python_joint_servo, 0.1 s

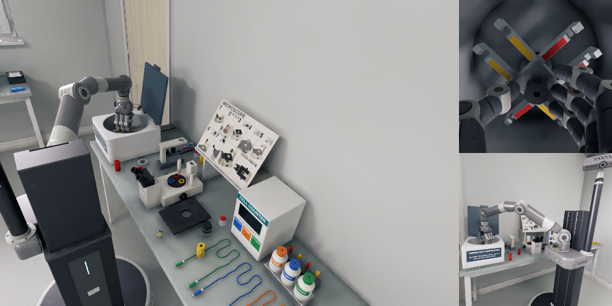R joints 26 54 -30 58 -1 89 148, 604 -455 936, 0 0 -100, -70 72 0, 42, tips 0 -33 176, 30 32 178, 0 31 178, -30 31 178. Torso joints 699. Base. Camera -955 36 1844, 62 -55 -56, -60 -79 12
arm.servo_j([0.449, 0.938, -0.522, 1.006, -0.020, 1.545, 2.586])
arm.gripper.move(0.042)
arm.move_thumb(0.000, -0.033, 0.176)
arm.move_index(0.030, 0.032, 0.178)
arm.move_middle(0.000, 0.031, 0.178)
arm.move_ring(-0.030, 0.031, 0.178)
torso.move(0.699)
base.move(0.000, 0.000, 0.000)

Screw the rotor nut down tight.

arm.servo_j([0.493, 0.920, -0.422, 1.003, -0.101, 1.529, 2.160])
